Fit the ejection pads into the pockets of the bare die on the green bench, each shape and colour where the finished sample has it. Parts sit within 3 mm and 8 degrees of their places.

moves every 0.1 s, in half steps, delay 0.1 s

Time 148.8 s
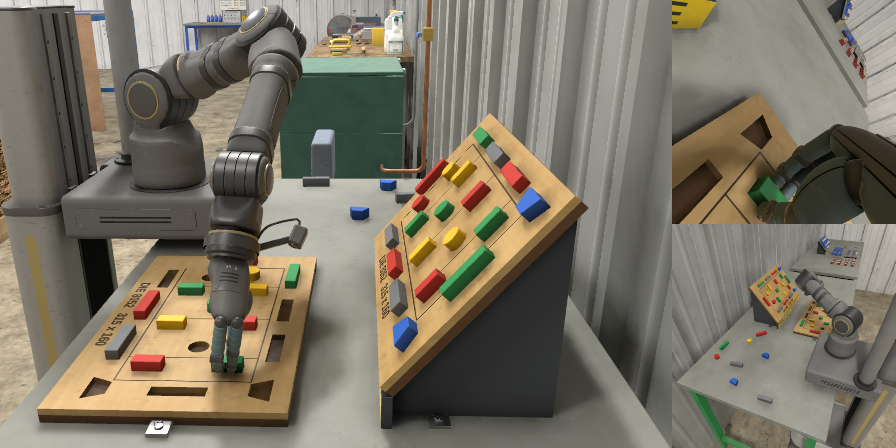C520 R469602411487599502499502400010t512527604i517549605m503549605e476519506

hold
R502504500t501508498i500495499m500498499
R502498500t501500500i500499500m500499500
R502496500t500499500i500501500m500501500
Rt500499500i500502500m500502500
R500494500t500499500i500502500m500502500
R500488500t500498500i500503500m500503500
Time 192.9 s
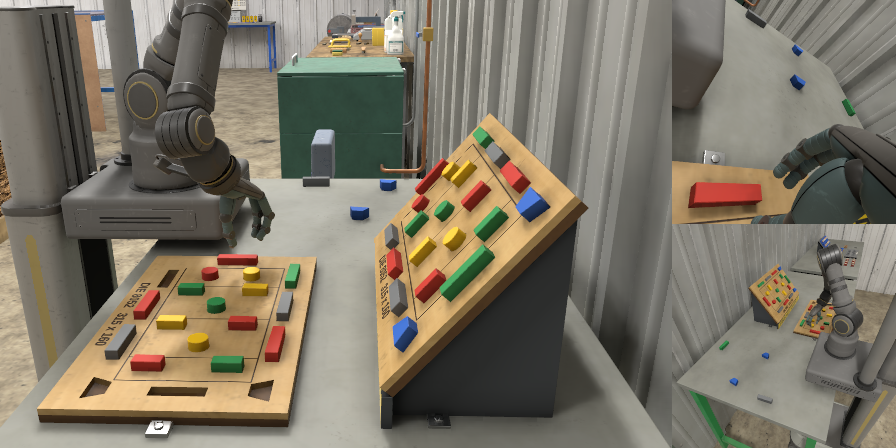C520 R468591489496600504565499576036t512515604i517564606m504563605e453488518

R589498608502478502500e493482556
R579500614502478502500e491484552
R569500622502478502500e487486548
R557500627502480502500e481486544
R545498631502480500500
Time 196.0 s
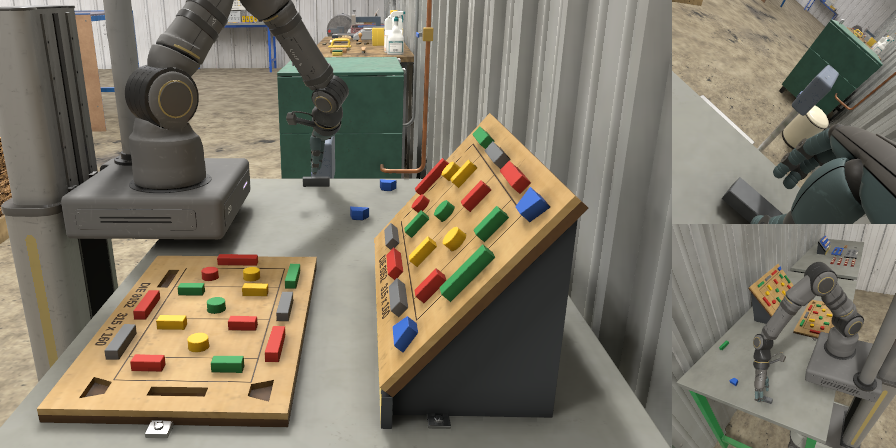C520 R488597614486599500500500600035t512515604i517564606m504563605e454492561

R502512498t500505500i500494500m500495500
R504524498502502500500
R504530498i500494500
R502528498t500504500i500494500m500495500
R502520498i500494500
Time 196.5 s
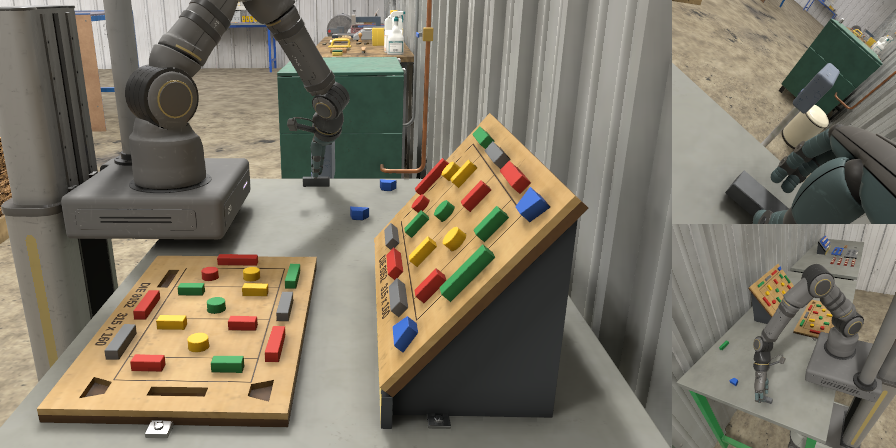C520 R488602614486599500500500600024t513520604i517556606m504558605e457494562

R502514498t500503500i500494499m500495500
Rt500504500i500494499m500495500
R500502498t500504500i500495500m500495500
Rt500504500i500496500m500495500
R500496498t500499500i500501500m500495500
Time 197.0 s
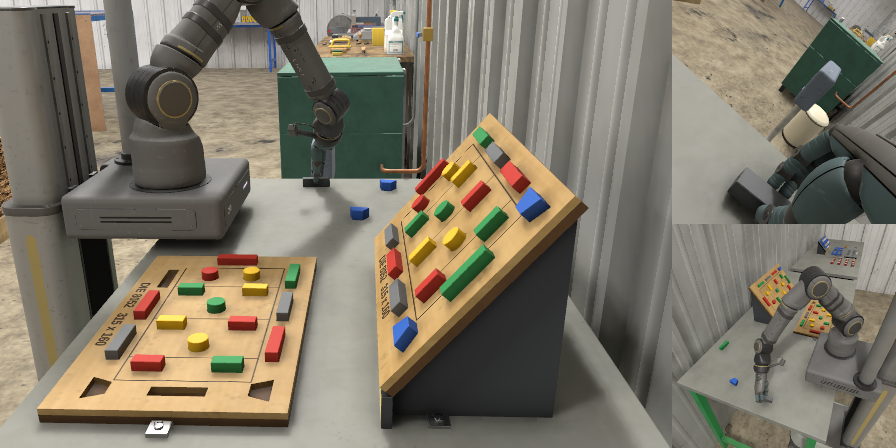C520 R488604614486599501501499600014t513524604i517550606m504551605e458495563

R500482496t500501500i500498500m500499500
R500462492500502500500t501508498i500495498m500499499
R501438474500508500500t501515496i500490497m500498498
R503424450500518500500t502518495i499489496m500496498
R506432416500526500500m500495498
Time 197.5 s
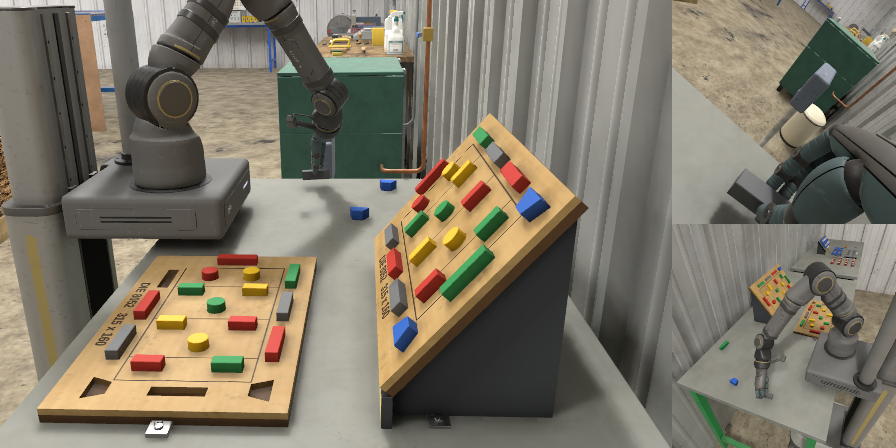C520 R489595610486599501505500600011t513525604i518548605m503550605e453490558

R507452388500532500500i499489496m500494498
R511476370500536500500
R513490364500536500500
R515496362500536500500
R515498362498536502500
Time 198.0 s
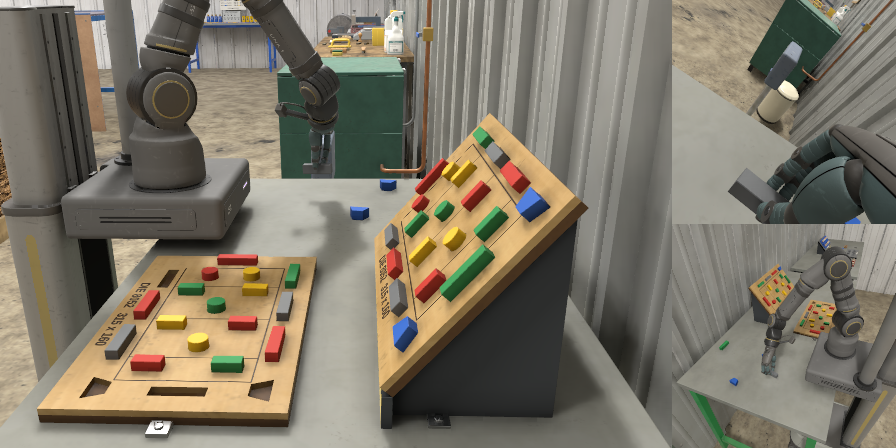C520 R491589585487599505529499596010t513526604i517548606m503549605e444482545

R515500360498536502500
R513500362498536500500
R511500362500536500500
R509500362500536500500
R505500360500536500500
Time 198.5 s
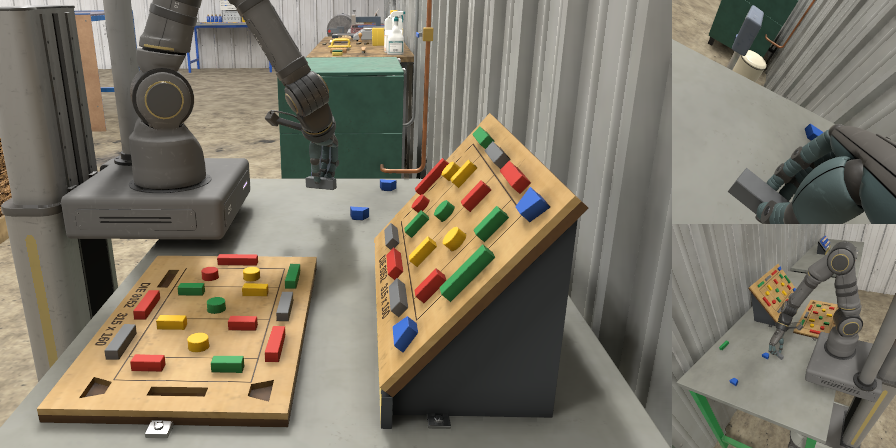C520 R493589556489599508554499584010t513526604i517548606m503549605e441480537

R501500360498536500500t501516495e502500480
R493500362498536502500
R487500362498536502500
R477500365498538500500
R469500365498538500500
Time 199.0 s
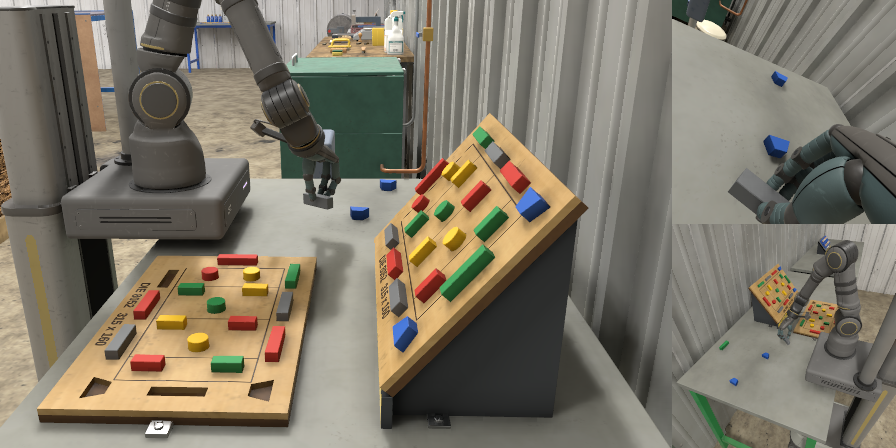C520 R491589527491599511574499567010t513526604i517548606m503549605e442481533

R457500369500536500500
R445500373500536502500
R431500382498536502500
R421500388498536502500
R410500398498536500500
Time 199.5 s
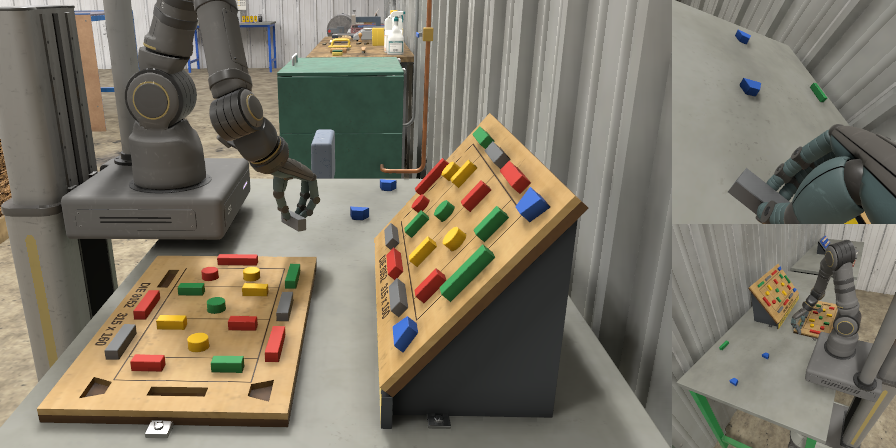C520 R479589501494599513589500545010t513526604i517548606m503549605e444482526

R402500404500536500500e507508468
R392500415500538500500e505510466
R386500425500536502500e505512462
R380502435500536502500e501512456
R379506441500536502500e503518446
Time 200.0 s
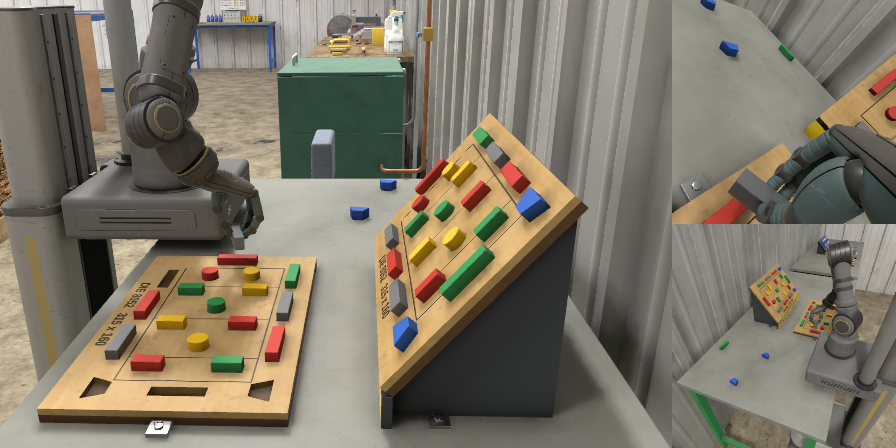C520 R456589483498599514598499520010t513526604i517548606m503549605e445484518

R383516449500536502500e506526434
R393530459498534502500e506534424
R421540474498526502500e506538428
R452544485500518502500
R480532494500510500500t500516495
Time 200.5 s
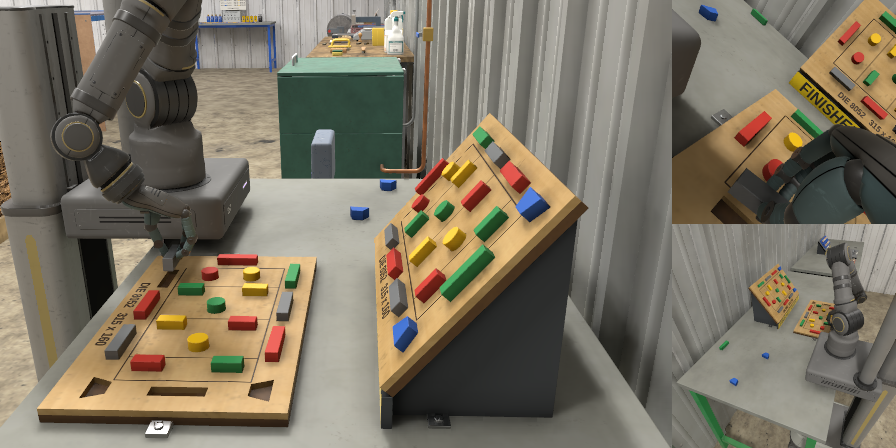C520 R436595475501599514600500498010t513526604i517548606m503549605e446491504

R494518498
hold
hold
hold
R502502500506504498500
R502504500510508496500
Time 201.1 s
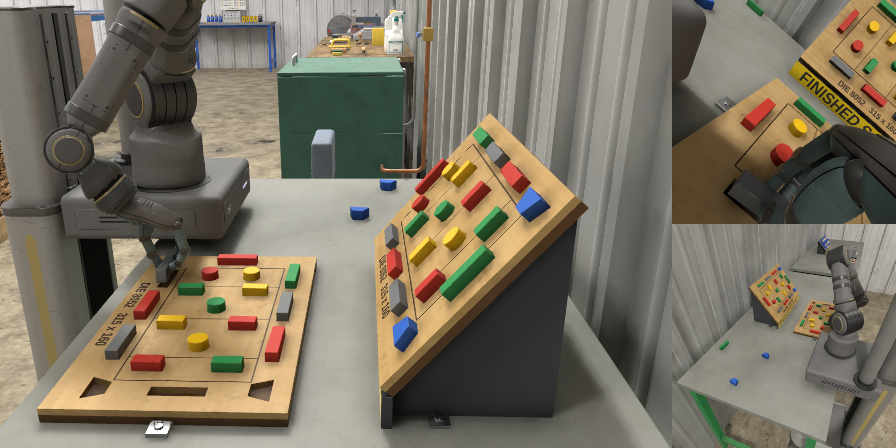C520 R435597475501599514600499496010t512526604i517548605m503549605e446493501

R502506500510508496500
R502506500
R502508500
R502510500
R502514500
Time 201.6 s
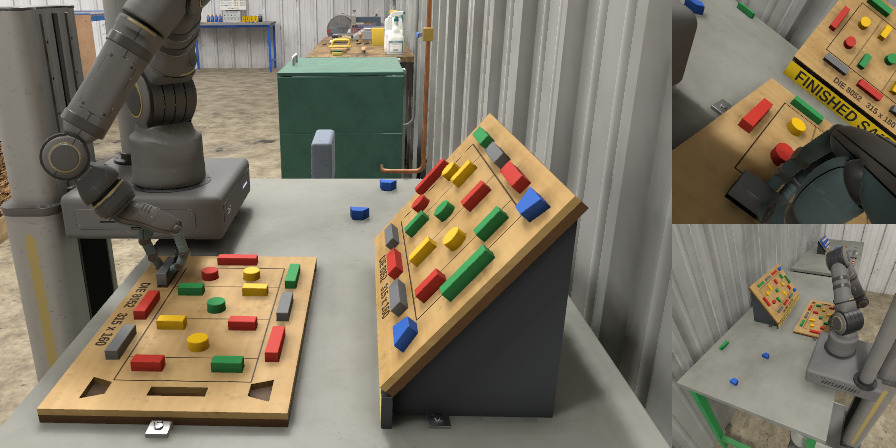C520 R435599475504598519600498492010t512526604i517548605m503549605e446495498

R502518500
R502518500
R502518500
hold
hold
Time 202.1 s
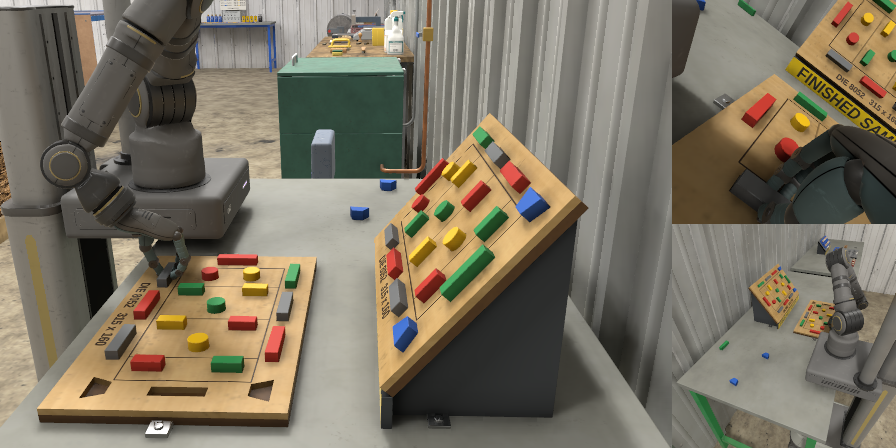C520 R435601475504598519600497492010t512526604i517548605m503549605e446496496

hold
R502504500t501512496i500492497m501496498
R502498500t500504499i500497499m500499499
Rt500499500i500501500m500501500
R502498500t500499500i500501500
R502496500t500499500i500502500m500502500
R502490500t500498500i500502500m500503500
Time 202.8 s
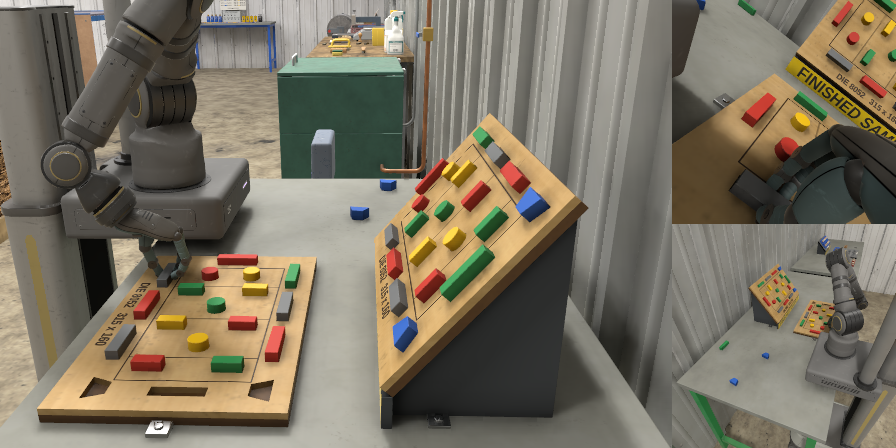C520 R436601475504598518600498492014t512523605i518549606m503550605e446496497

R504474500t500495500i500507500m500507500
R514460504500498500500t500490500i500513500m500511501
R544452511498490500500t501488500i500516500m500514500
R579454522498480500500t501492500e504456580
R609466535496472500500e504460586
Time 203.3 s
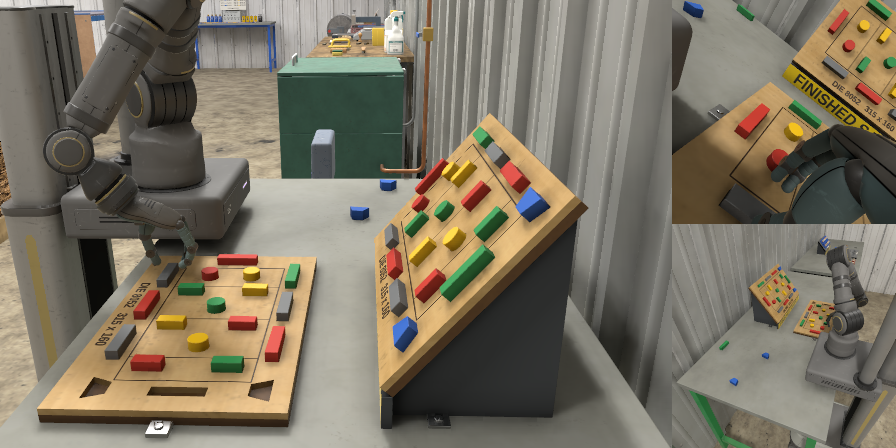C520 R439595476503598518600498495039t512513605i518564606m503564605e446490506

R625480547496468500500t500499500e504468580
R629492559496466500500
R628496567496466500500
R624498577496466498500
R618498585496466498500
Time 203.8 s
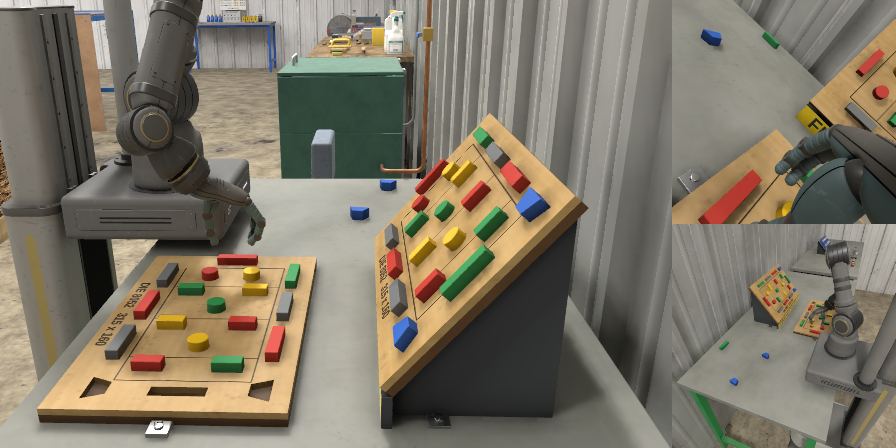C520 R462591485499599516599499516044t513510605i518568606m503567605e446485518

R610500593496466498500
R602500600496468498500
R595500606496468498500
R589498612496468498500
R581498618496466496500
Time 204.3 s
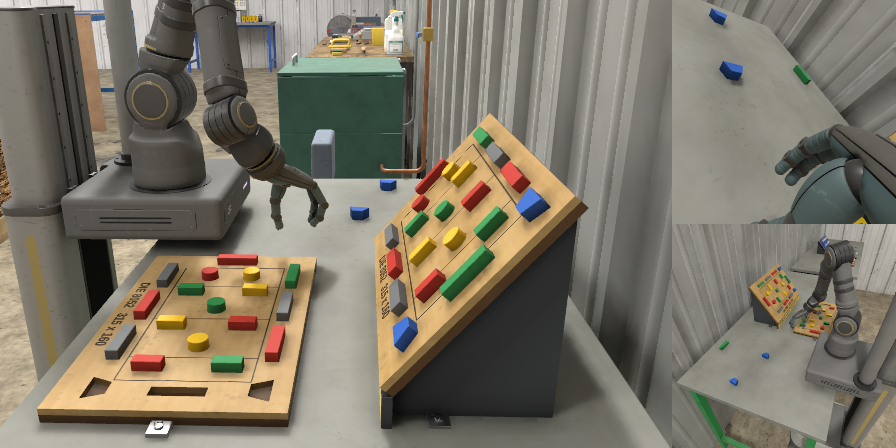C520 R487591507496599511591499541044t513510605i518568606m503567605e445482529

R575498622496466496500
R569500626496466496500
R563500629498466498500
R559500631498466498500
R553500633498468496500
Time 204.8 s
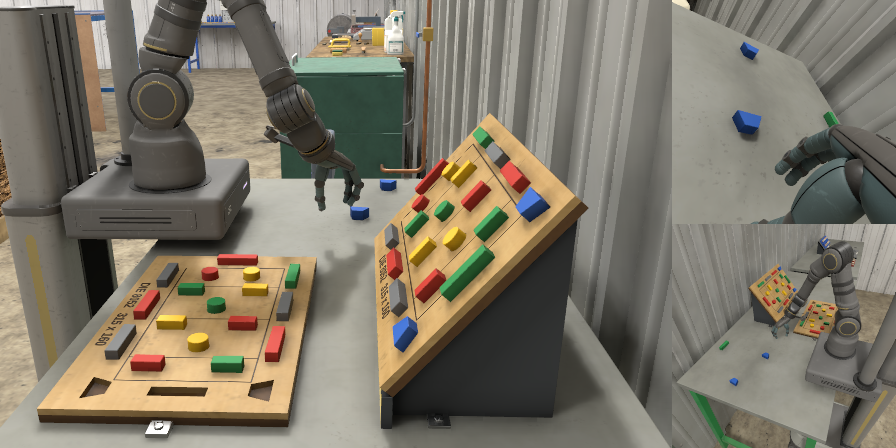C520 R503591533495600507578500563044t513510605i518568606m503567605e447482535

R551498633498468496500e523510543
R547498635498466496500
R547498635498466496500
R545500635498466496500
R545500635498468496500
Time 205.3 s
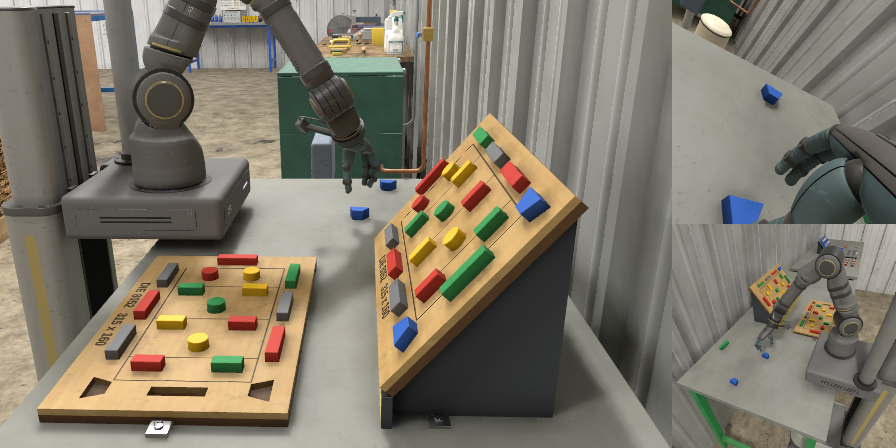C520 R513591561496600503560500580044t513510605i518568606m503567605e452485544

R545500635498466496500
R545500635498466496500
R547502633498466496500
R547508627500468494500e539550559
R547516617500470494500
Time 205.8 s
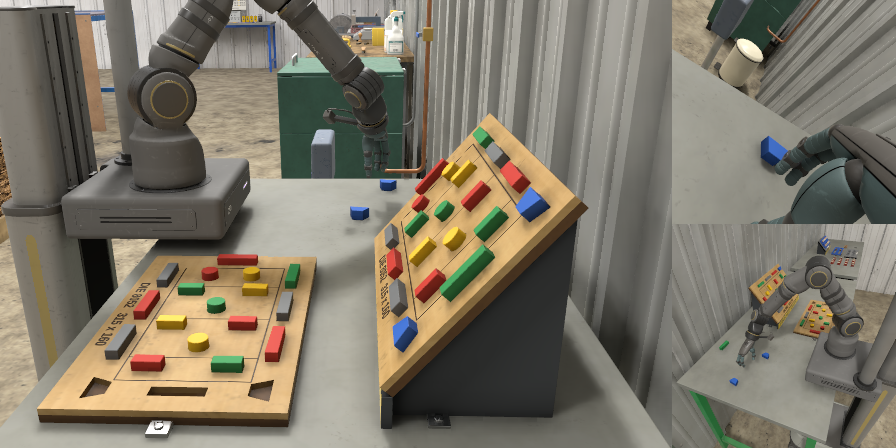C520 R523592589498600500539501592044t513510605i518568606m503567605e461493555

R536526587500476496500
R523534555500484498500
R513526526500492498500
hold
hold
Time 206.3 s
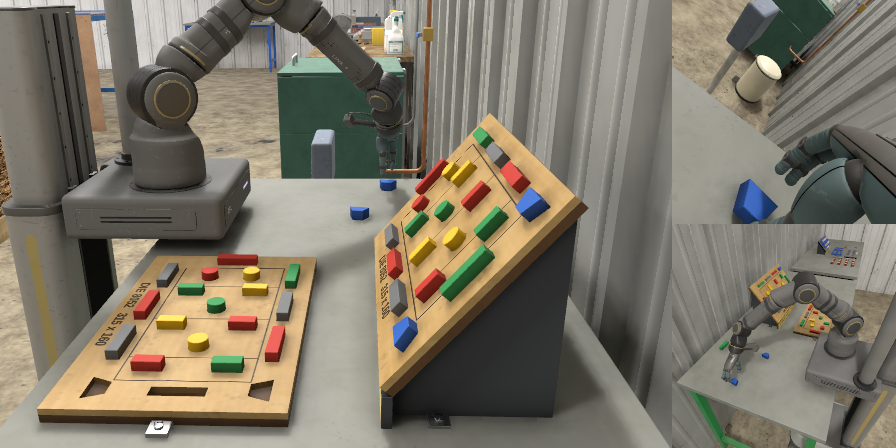C520 R529597605499600499526501597044t513510605i518568606m503567605e466502562

R502500498
hold
hold
R500512498502500500500t500506500i500495500m500495500
R502524496
R502530496i500495500m500495500
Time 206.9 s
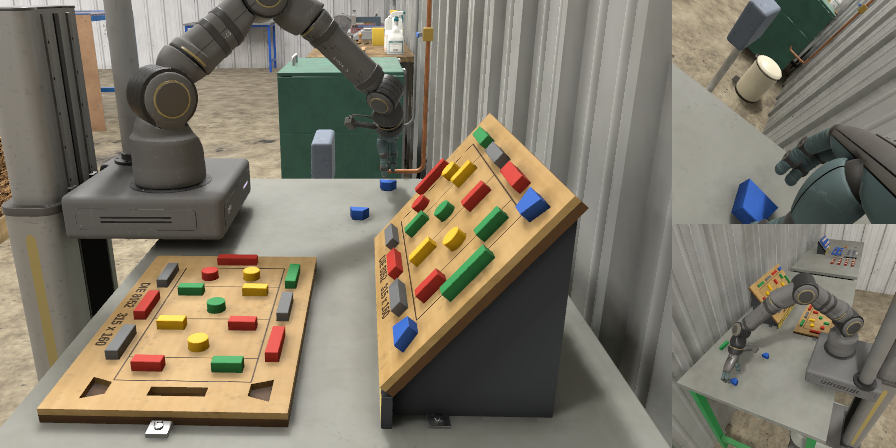C520 R529598605500600500525500597040t513513605i518565606m503565605e467503562

R502530498502500500500t500505500i500494500m500495501
R500520498t500505500i500494500m500495501
R500514498t500505500i500494500m500495500
Rt500505500i500494500m500494500
Rt500505500i500494500m500494500
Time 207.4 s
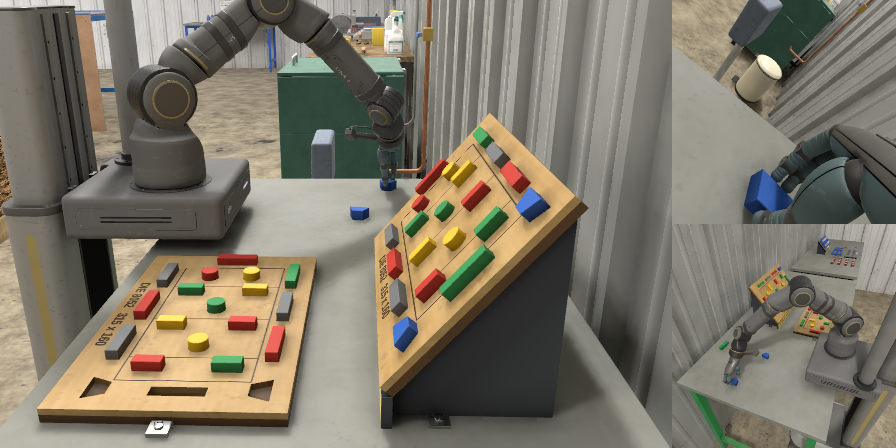C520 R530603605500600501526499597024t513520605i518557606m503557606e469505562

Rt500505500i500493500m500494500
R500496498t500505499i500496499m500498499
R500482496t501511497i500493498m500497498
R498462492t501518494i500490496m500496497
R493436472500506500500
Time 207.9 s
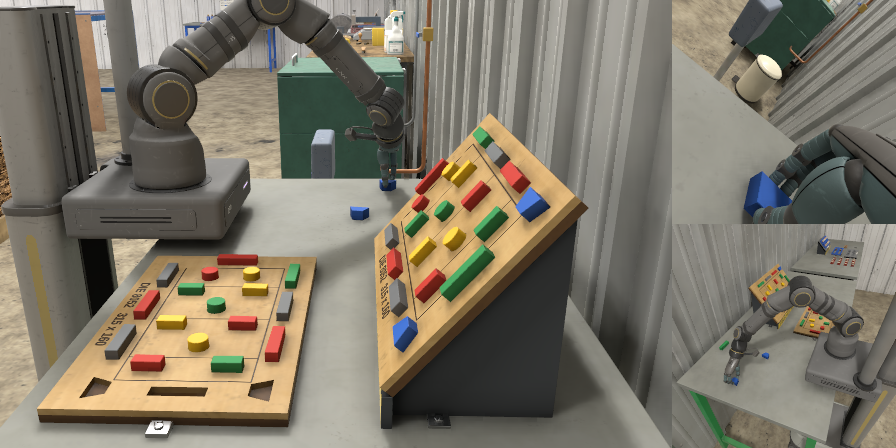C520 R530602605500600501526499597019t513522605i518553606m503554606e469504561

R487422448500512500500t501518495i499488496m501493498
R478432413500520500500
R471454387500524500500t502517495e451440453
R467476369500526502500e457450451
R465490363500526502500
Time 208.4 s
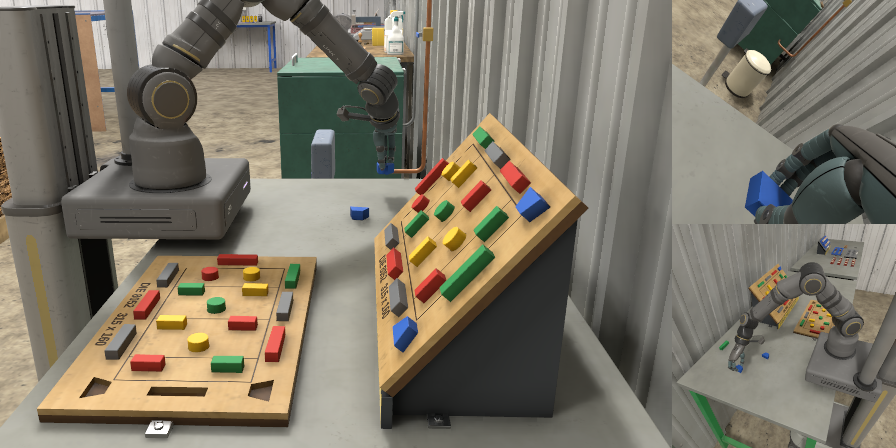C520 R526590590501600501536499593018t513523605i518553606m504554606e459491553

R463496361500524502500
R461500361500524500500
R461500363498526500500
R461500363498526500500
R461500363498526502500
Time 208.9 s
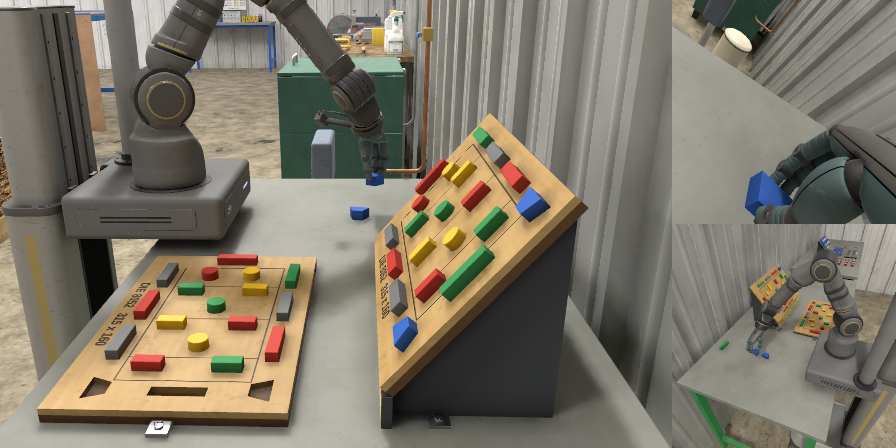C520 R519589564501600501551499586018t513523605i518553606m504554606e454486544

R461500363500526502500
R461500363500526502500
R461500363500524500500
R461500363498524500500e497498472
R461500363498526500500e503502474
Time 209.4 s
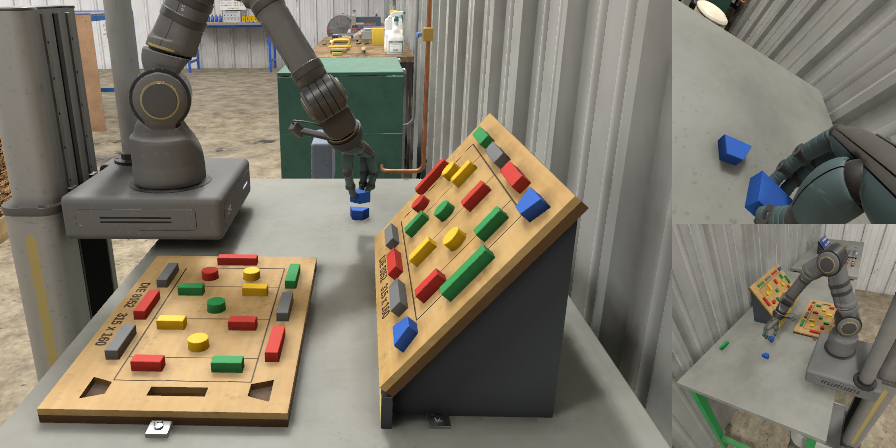C520 R509589532501600501568499573018t513523605i518553606m504554606e449483535

R461500365500526502500
R461500363500526502500
R463500363500526502500
R463500363498526500500
R463500363498524500500
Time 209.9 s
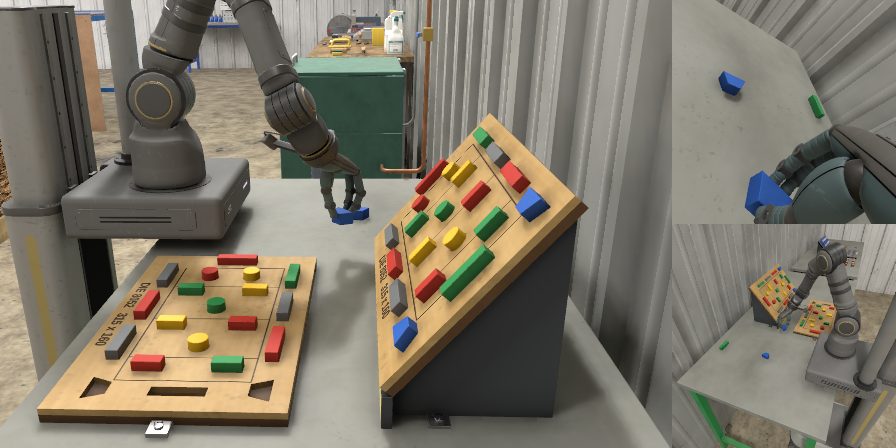C520 R501589503500600501581499559018t513523605i518553606m504554606e452485528

R463500363498526500500
R465500363500526500500
R467500363500526500500e535538445
R467500361500526500500e533544441
R467500361498526502500e528548435
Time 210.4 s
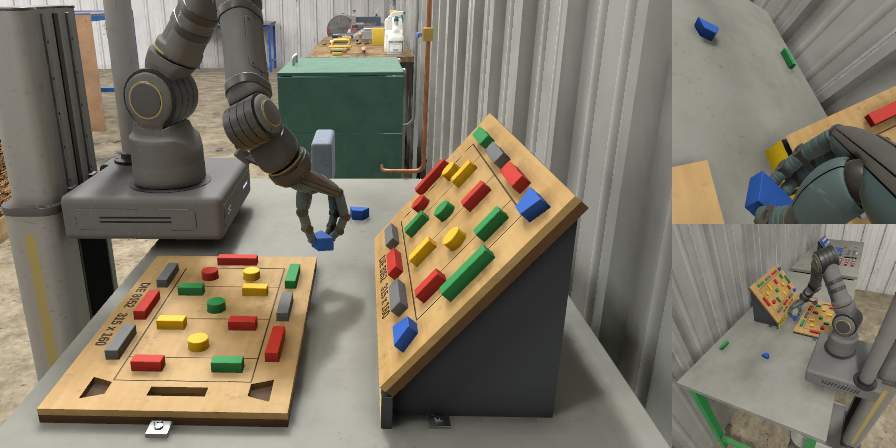C520 R493589474501600501590499543018t513523605i518553606m504554606e459492516

R469498361498526500500e518548430
R469498363498526500500e512552426
R471500363498526500500
R473500363500526500500
R475500361500526500500
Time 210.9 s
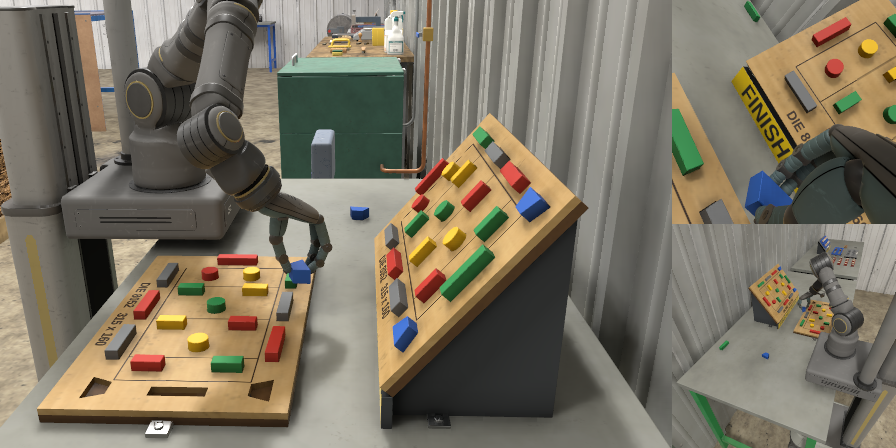C520 R486589445500600500597500526018t513523605i518553606m504554606e462503501

R477500361498526500500t503518494
R479502360498526500500
R481504362498526500500
R483514366498526500500
R487528378498524500500
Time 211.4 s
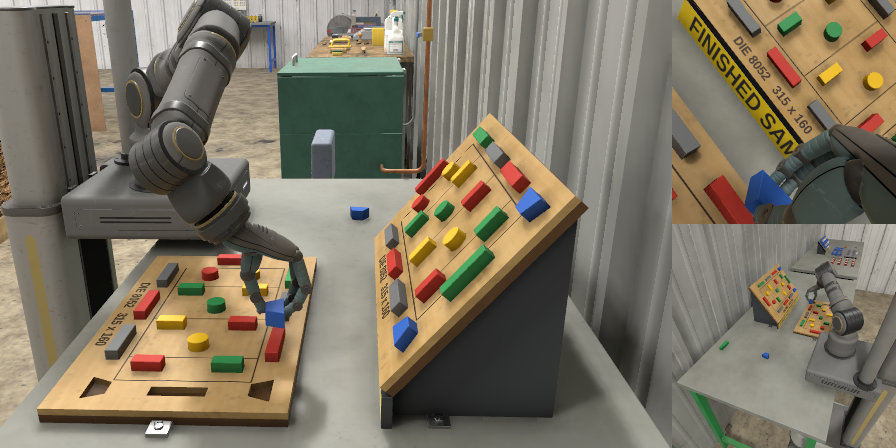C520 R481589415500600501600500507017t514523604i518553606m504554606e454520483

R492540412498518498500
R497544448498514498500
R501532476
hold
hold
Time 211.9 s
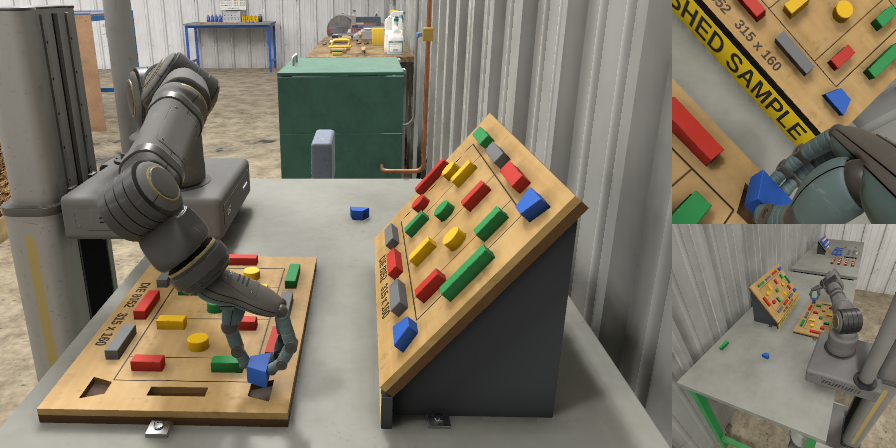C520 R479596401500600500600500496017t514523604i518553606m504554606e447534475

hold
Rt501517495
hold
R500500502500498498500
R498504502500496492500
R498506500502496490500
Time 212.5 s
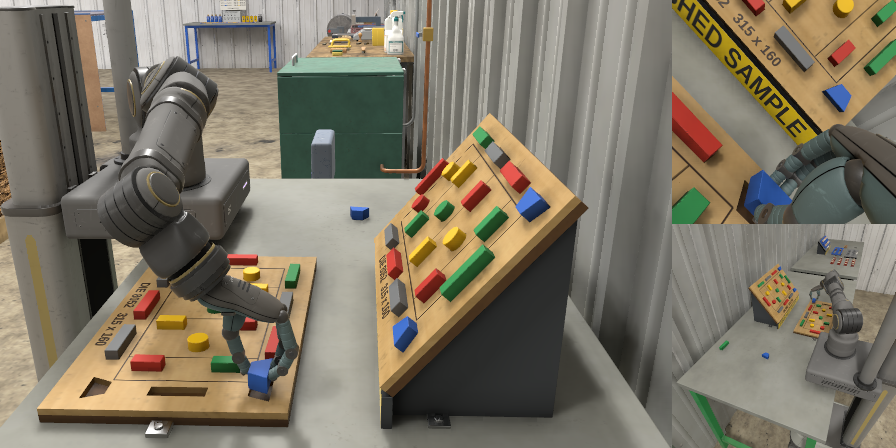C520 R480597401501600500600499496017t514523605i518553606m504554606e446535475

R498508500
R500510500
R502510502
R502514500
R500516500
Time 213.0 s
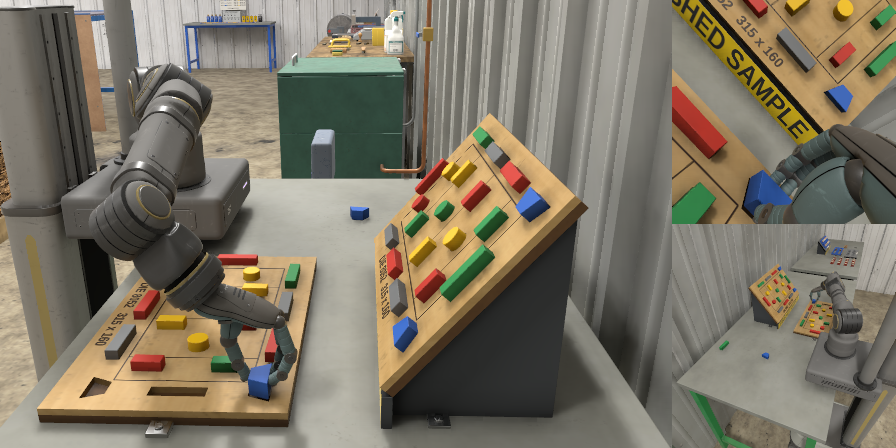C520 R479599401505600501600495498017t514523605i518553606m504553606e444537474

R500518500
R500518502
R502516500
hold
R500510500
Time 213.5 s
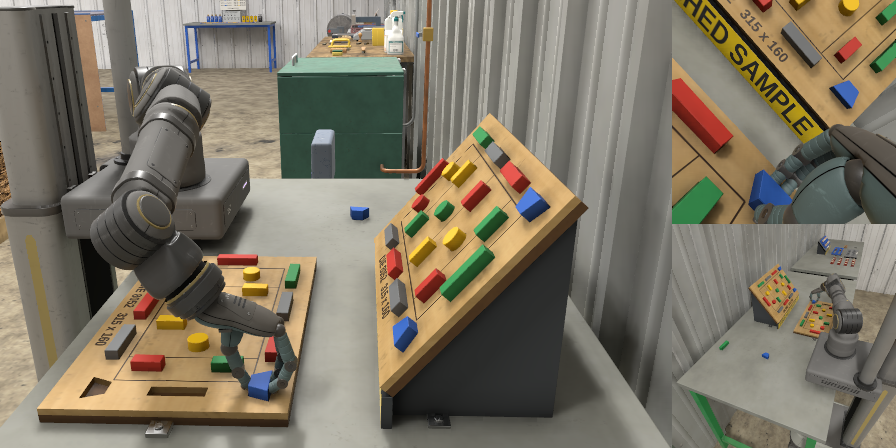C520 R479601401505600500600495498017t514523605i518553606m504553606e444539474

Rt500517495
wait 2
R502504500t500509498i500494498m500497499
R502498500t501500500i500499500m500499500
R502496500t500499500i500501500m500501500
R502496500t500499500i500502500m500502500
R502494500t500499500i500502500m500502500
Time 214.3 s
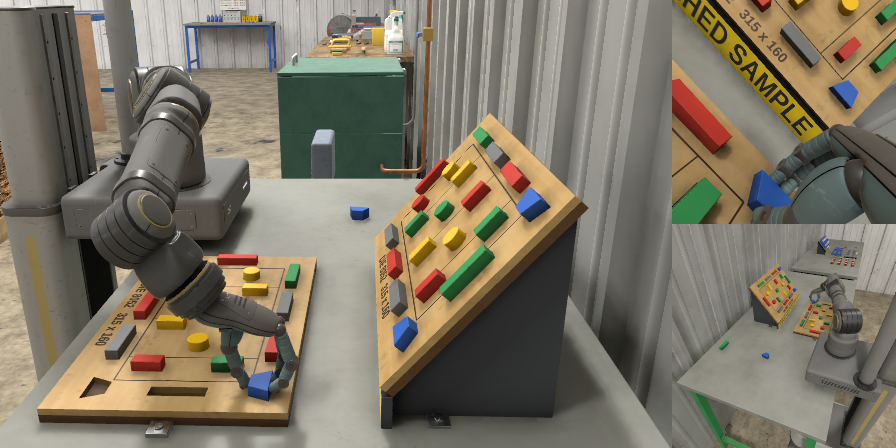C520 R480601400505600501600495498022t514521605i518555606m504555606e444538474

R502488500t500498500i500503500m500503500
R502474502t499492500i500509500m500508500
R500460510t499492499i500508499e520466510
R499448538502498504500t499496499i500505499m500505499
R500444572t499500500
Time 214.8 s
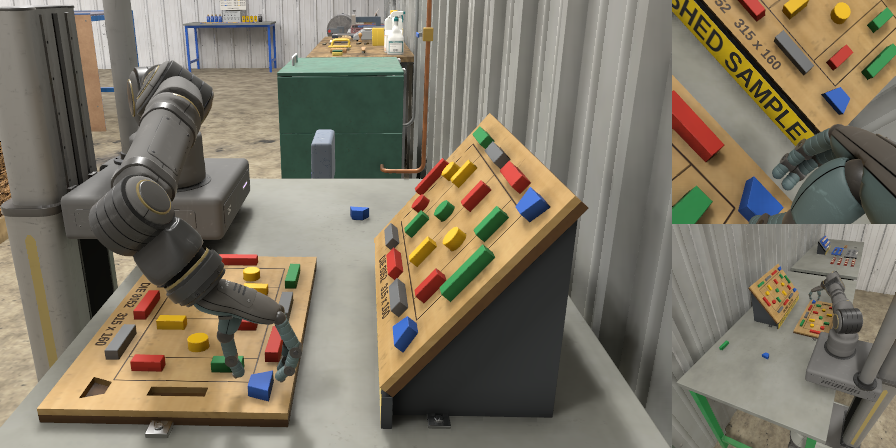C520 R479596402504600501600496498037t513513604i518563605m504563606e447533475

R501456606504496506500
R501472628506496506500
R503488640508494508500t500501500
R505496644508496508500e538412591
R509500644508496508500e528422591
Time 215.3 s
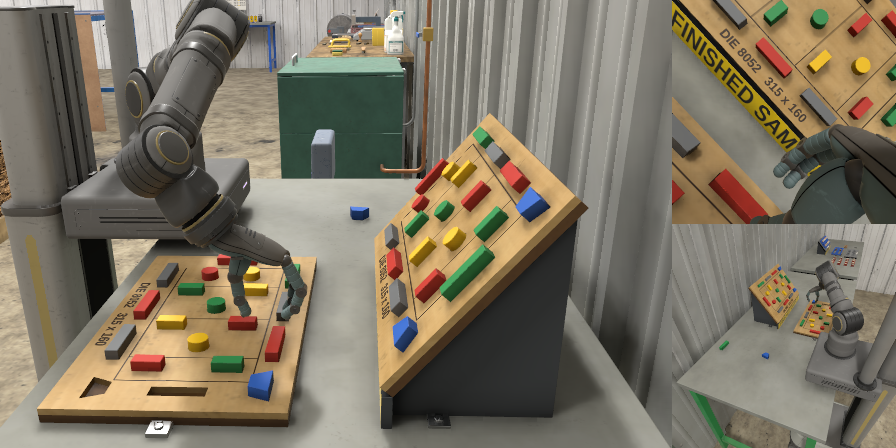C520 R480590427500600504600500500036t513515605i518564605m504563605e458509492

R513500644506496508500e518428592
R519500642506496506500e506432590
R521502642506496506500
R527502639506498506500
R531500637504498506500
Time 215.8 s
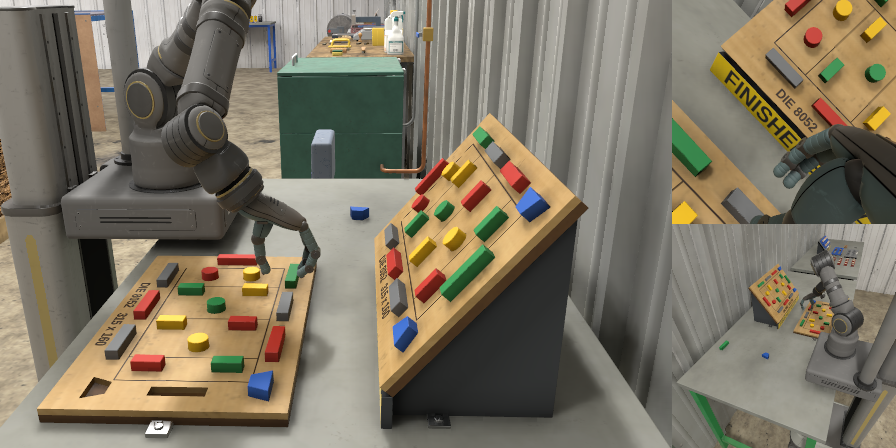C520 R483590453497600507600503502036t513515605i518564605m504563605e460497508

R537500635504498506500
R541500635
R547500633504498504500
R551498631e455466561
R559498627502500504500
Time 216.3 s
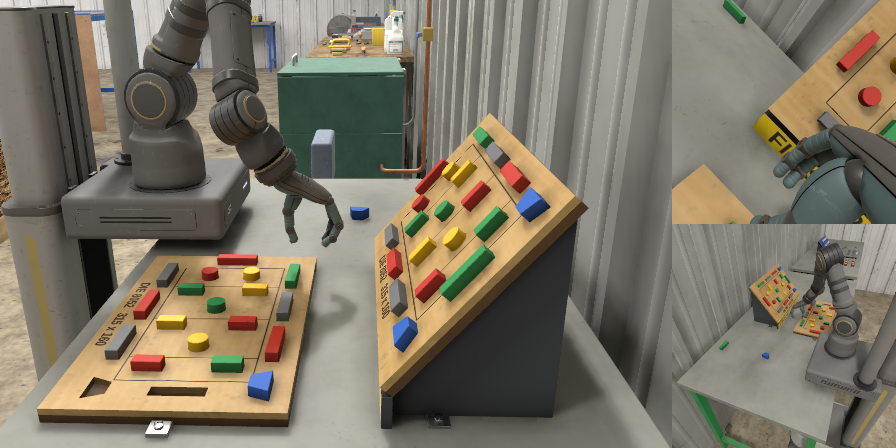C520 R492590485493599509600507503036t513515605i518564605m504563605e451485526

R565498624
R571500620500502502500
R575500618500502500500
R581500614500504500500
R587498610498504498500
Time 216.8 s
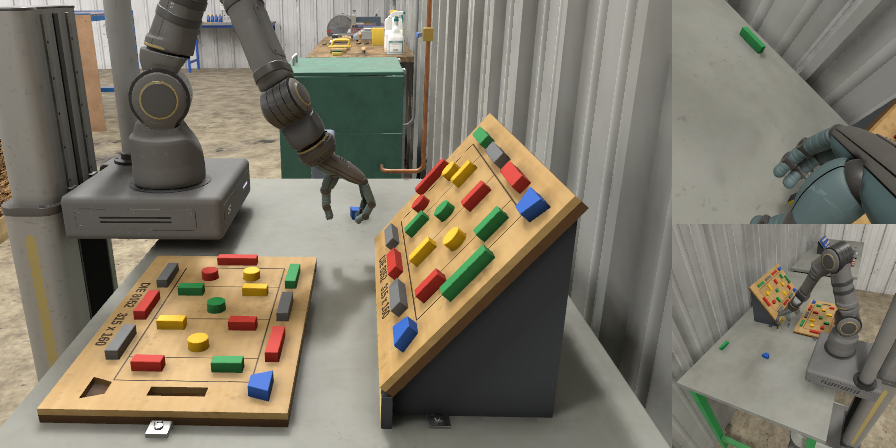C520 R505590508492599509600508502036t513515605i518564605m504563605e446482533

R595498604
R598500600498504498500
R602500596498504496500
R606500591496504496500
R610500585496504494500
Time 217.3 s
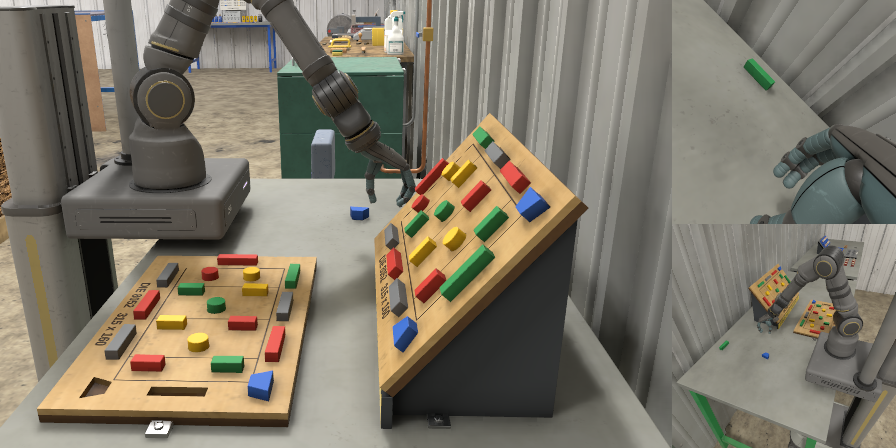C520 R528590531493600507600507499036t513515605i518564605m504563605e453486544

R614500581496504494500e554550573
R618498575496504494500
R622498571494504494500
R624498565494504494500
R625502559494506494500
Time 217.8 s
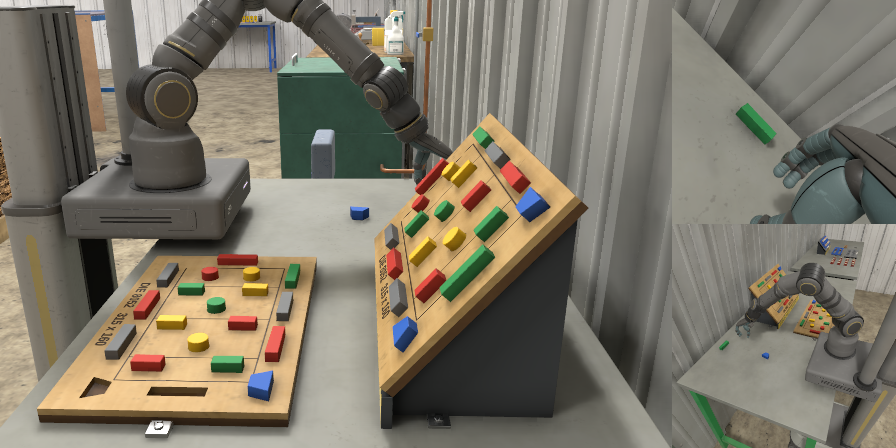C520 R553590547497600504600504496036t513515605i518564605m504563605e465499560

R621512553494506494500
R611524545494504494500
R583536532
R552540515498502496500
R524530503
